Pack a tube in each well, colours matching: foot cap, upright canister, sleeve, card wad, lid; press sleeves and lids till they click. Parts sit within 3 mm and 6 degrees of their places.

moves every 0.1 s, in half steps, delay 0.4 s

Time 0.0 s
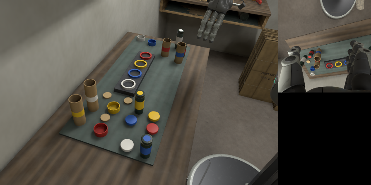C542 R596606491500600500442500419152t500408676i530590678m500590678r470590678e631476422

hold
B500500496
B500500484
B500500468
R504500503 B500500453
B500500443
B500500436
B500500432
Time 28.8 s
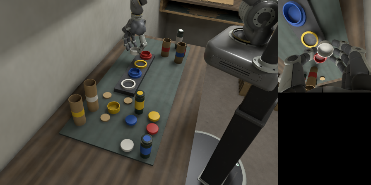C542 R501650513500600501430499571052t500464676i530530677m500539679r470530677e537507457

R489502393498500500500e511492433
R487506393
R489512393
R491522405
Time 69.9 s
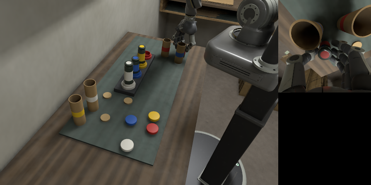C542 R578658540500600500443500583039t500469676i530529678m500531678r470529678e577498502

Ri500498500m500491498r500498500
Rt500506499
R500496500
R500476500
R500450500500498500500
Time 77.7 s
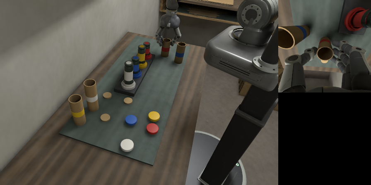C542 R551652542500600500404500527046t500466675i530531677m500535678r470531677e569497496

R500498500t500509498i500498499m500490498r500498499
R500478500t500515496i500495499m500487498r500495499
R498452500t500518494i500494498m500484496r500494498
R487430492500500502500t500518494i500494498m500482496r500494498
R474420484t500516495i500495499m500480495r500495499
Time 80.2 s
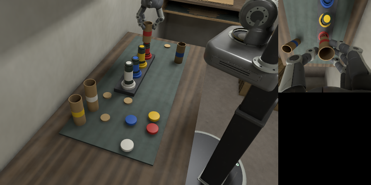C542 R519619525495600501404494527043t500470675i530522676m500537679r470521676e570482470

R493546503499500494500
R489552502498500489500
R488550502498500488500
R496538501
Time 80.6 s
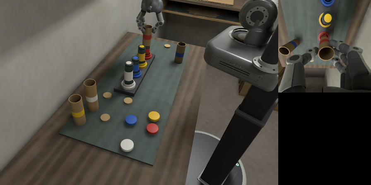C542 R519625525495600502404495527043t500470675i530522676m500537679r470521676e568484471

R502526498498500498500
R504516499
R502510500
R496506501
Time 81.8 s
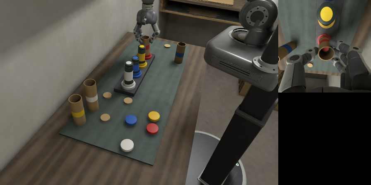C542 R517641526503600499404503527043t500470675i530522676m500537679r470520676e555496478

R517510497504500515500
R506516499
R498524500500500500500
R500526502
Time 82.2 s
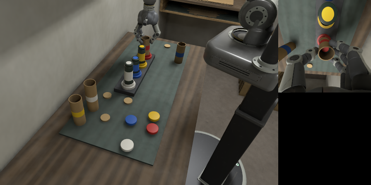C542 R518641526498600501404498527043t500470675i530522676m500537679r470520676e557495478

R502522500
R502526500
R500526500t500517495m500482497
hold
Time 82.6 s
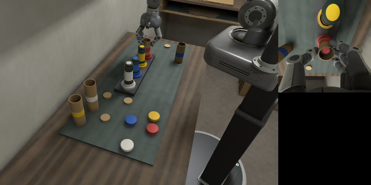C542 R519645525494600502404494527043t500471675i530521676m500537679r470520676e560494481

hold
R500510500t500508498i500499500m500490499
R500500500t500499500i500499500m500499500r500499500
R500500500t500498500i500501500m500500499r500501500
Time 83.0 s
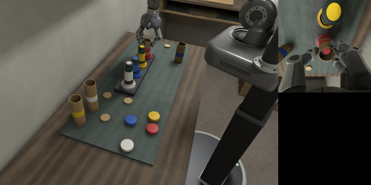C542 R520646525493600502404493527043t500471674i530521676m500538678r470520676e559495482

R500500500t500497500i500502500m500502499r500503500
Rt500496500i500504500m500503500r500504500
R500498502t500491501i500513501m500507500r500515501
R500488502t500488501i500521501m500510500r500522501
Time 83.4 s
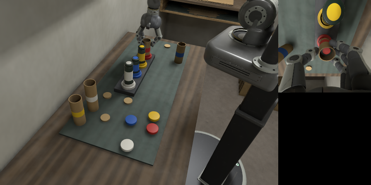C542 R520645525494600502404494527046t500470674i530522676m500539679r470521676e560494482

R500478500i500518501m500505499r500518501
R500468498t500493501i500509501m500500499r500509501
R504460503m500495500
R517456519m500495500
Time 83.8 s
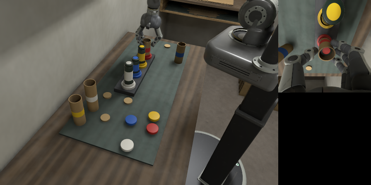C542 R520645525494600502404494527056t500465675i530530677m500544679r470529677e559494482

R532458538498502498500
R544468554t500499500
R551484561
R556506566500500498500
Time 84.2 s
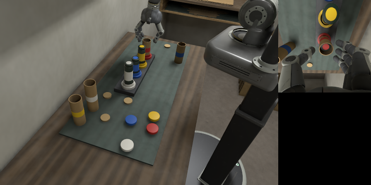C542 R520637526494600502404494527066t500457676i530543678m500546678r470543678e563491479

R559524571501500496500e503522545
R557544570e499534555
R556558568498500498500e502542563
R556564566
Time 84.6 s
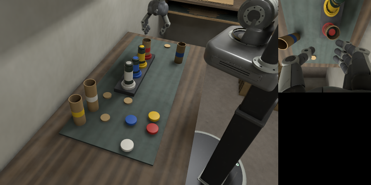C542 R530632538495600502404495528064t500456676i530543678m500543678r470543678e569488482

R554568566
R551570561500500498500
R547570556
R539566547502498498500
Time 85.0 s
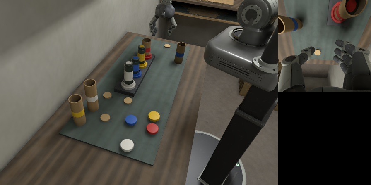C542 R543642554497600500404497528064t500456676i530543678m500543678r470543678e570495494

R532558538
R519544521
R505528507
R498512498
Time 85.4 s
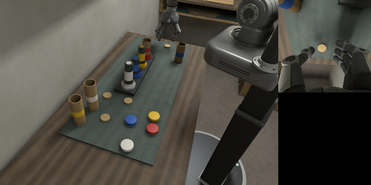C542 R554658567499600500404499528064t500456676i530543678m500543678r470543678e572508509

R498502498500500500500
hold
hold
R500512498t500504500i500496500m500496500r500496500
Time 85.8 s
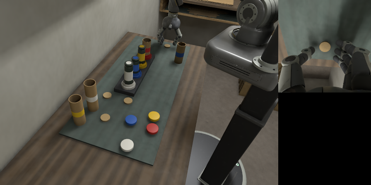C542 R558667571499600500404499527064t500456676i530542678m500543678r470543678e573516516

R500524498t500512500i500488500m500488500r500488500
R500528500t500512500i500488500m500488500
R500522502t500512500i500488500m500488500r500488500
R500512500t500502500i500499500m500499500r500499500
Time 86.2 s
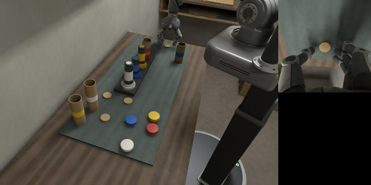C542 R558667571499600500404499527064t500456676i530542678m500543678r470543678e573516516

Rt500506499i500499500m500499500r500499500
Rt500509498i500498499m500498499r500498499
hold
hold
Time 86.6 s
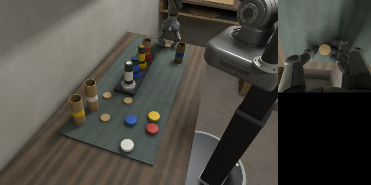C542 R558671570500600500404500527042t500465676i530530678m500530678r470530678e572520518

R494508501
R494504501t500506499
R494502501
R496498499
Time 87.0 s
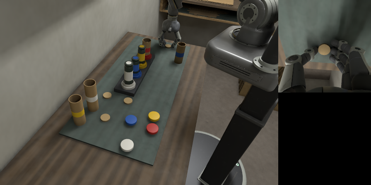C542 R559671570500600500404500527039t500466675i530528677m500529677r470528677e572520518

R498482500m500499500
R498462498m500497500
R486444486
R472436471t500502500
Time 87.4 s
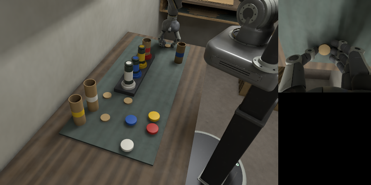C542 R558671571500600500404500527037t500469675i530528677m500529677r470528677e572520517

R460430459500502500500m500496499
R454428450
R448428445500502500500e478446434
R445430440e481450430
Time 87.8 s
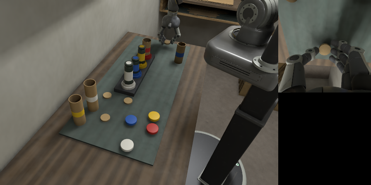C542 R555662568499600500404499527037t500470675i530528677m500530678r470528677e573514514

R440436435t500503499e485454433
R440442433e488460435
R438450433500500502500e490466440
R441460429e489474443
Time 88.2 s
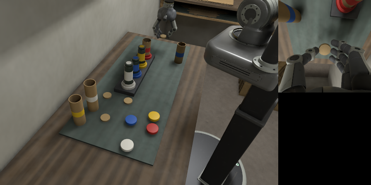C542 R545646557498600501404498528037t500470675i530528677m500530678r470528677e570501501

R443476430m500496499
R446492432498498500500
R453504442t500502500
R465512452
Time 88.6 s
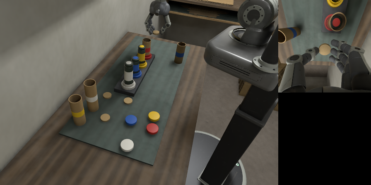C542 R531633542497600501404497529036t500470675i530528677m500530678r470528677e567491486

R480520472500498502500
R493520493i500499500
R502512502r500499500
Rt500503499
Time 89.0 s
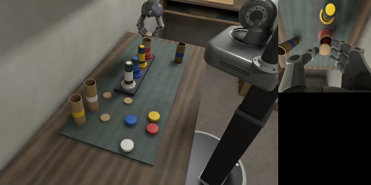C542 R520632528497600501404497528037t500470675i530528677m500530678r470528677e564489477

R500500498
hold
Rm500495499
R500504502500500502500
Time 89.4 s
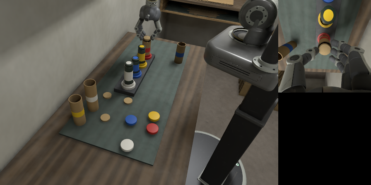C542 R519635526497600501404497527037t500470676i530527677m500530678r470528677e562490477

R502508500497500506500
R502510500
R502508502
hold
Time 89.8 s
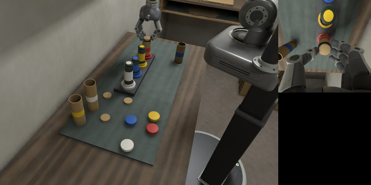C542 R518635526496600501404496527036t500470675i530527677m500530678r470527677e562490477

R498502498
hold
hold
Rm500496499
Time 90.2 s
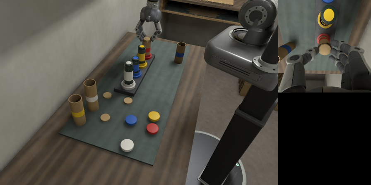C542 R519637526494600500404495527036t500470675i530527677m500530678r470527677e562491479

R500502500t500501500m500499500
Rt500499500i500501500m500501500r500501500
Rt500498500i500503500m500502500r500503500
Rt500496500i500504500m500503500r500504500
Rt500495500i500505500m500504500r500505500
Rt500490500i500508500m500506500r500508500
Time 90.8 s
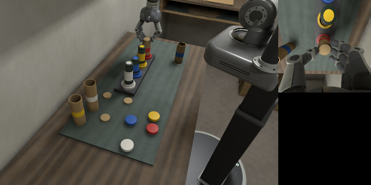C542 R519637526494600500404495527037t500470675i530527677m500530678r470527677e562491479

Ri500507501m500505500r500507501
Ri500506501
R500498500t500496501i500505501m500503500r500505501
R500488500t500494500i500507500m500507500r500507500
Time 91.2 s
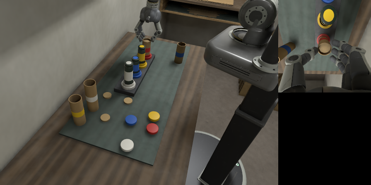C542 R518638526494600500404495527044t500466675i530531677m500534678r470531677e562491479

R506480501i500506500
R533476499500500498500
R561476500t500498500r500502500
R587482498500500498500
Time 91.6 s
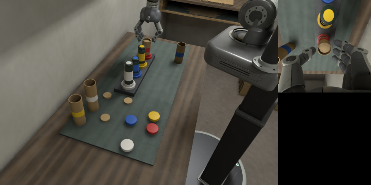C542 R518637526494600500404495527057t500459676i530539678m500538678r470539678e562491479

R604490499501500496500
R608496497
R606502497499500496500
R608508497499500496500
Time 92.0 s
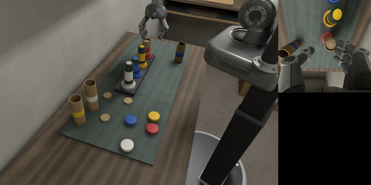C542 R528632525495600500404495527066t500454676i530543678m500544678r470544678e567486477

R606512499499500496500
R589516498501500496500
R571520500501500496500
R539522498
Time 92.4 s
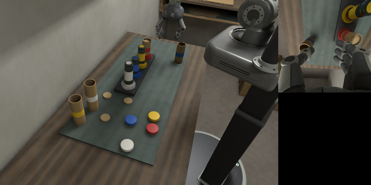C542 R552632525497600500404497527067t500454676i530544678m500544678r470544678e579481477

R512522500
R500514500500500498500
hold
R500500500
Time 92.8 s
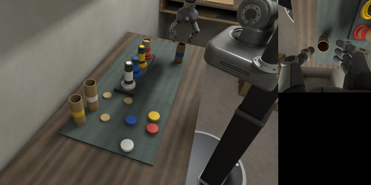C542 R570636524499600500404499527067t500454676i530544678m500544678r470544678e586479480

hold
R500504500t500504500i500496500m500496500r500496500
R500530500t500512500i500488500m500488500r500488500
R500556500i500488500m500488500
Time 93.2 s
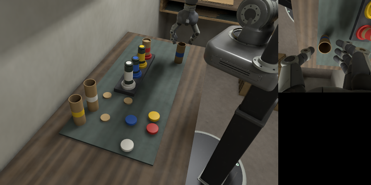C542 R571638524500600500404500527067t500454676i530544678m500544678r470544678e585481482

R500550500t500511500i500489500m500489500r500489500
R500526500t500503500i500499500m500498500r500499500
R500508498t500504499i500499499m500498499r500499499
Rt500506498i500499499m500496499r500499499
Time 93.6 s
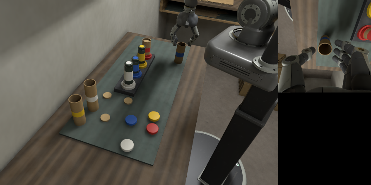C542 R571643524500600500404500527055t500460676i530537678m500538678r470537678e584482485

hold
Rt500507499i500497500m500493499r500497500
hold
hold
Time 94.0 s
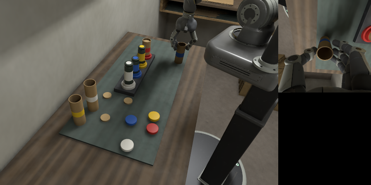C542 R571648524500600500404500527047t500465676i530532678m500535678r470532678e582487491

Rt500506499i500498500m500491499r500498500
hold
R500498500t500508498i500498500m500490498r500498500
R500482500t500515496i500495499m500486497r500495499
R496462497t500518494i500494498m500485496r500494498e502478462
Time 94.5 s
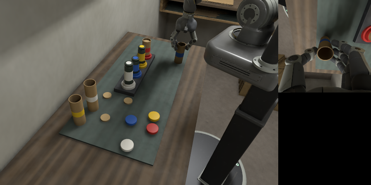C542 R571648524500600500404500527045t500467676i530528677m500535678r470529677e582487491

R477448482t500518494i500494498m500483496r500494498
R453444466t500516495i500496499m500481496r500496499
R437446453500500500500i500496499m500478495
R428448446500500502500t500515496r500498500
R424450443
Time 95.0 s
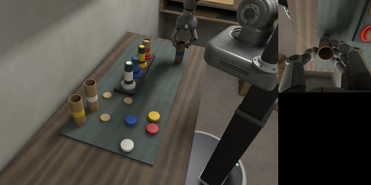C542 R570644524500600500404500527044t500469675i530524676m500536679r470524676e582484487

R422452443500500502500
R418456442
R418458442500500502500
R418458442
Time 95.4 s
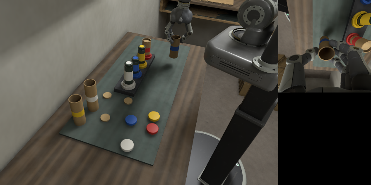C542 R557632515499600500404499527043t500470675i530522676m500537679r470521676e582477471

R418458442500500502500
R418462442499500504500
R416464444
R414468445
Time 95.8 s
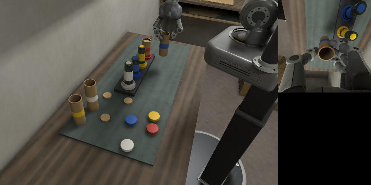C542 R540621502498600501404498527043t500470675i530522676m500537679r470521676e584474459

R413472449500500502500
R424484457
R443496466
R470508483499500504500
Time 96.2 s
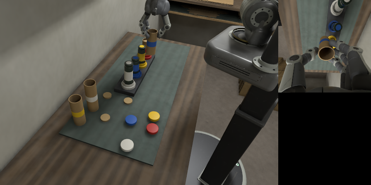C542 R521612489496600501404496527043t500470675i530522676m500537679r470521676e583473453

R490516496
R502512500
hold
hold
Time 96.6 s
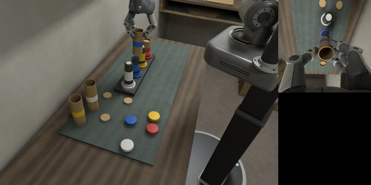C542 R505609479496600501404496527043t500470675i530522676m500537679r470521676e577475450

hold
R502512500502500498500
R502524500
R500526500
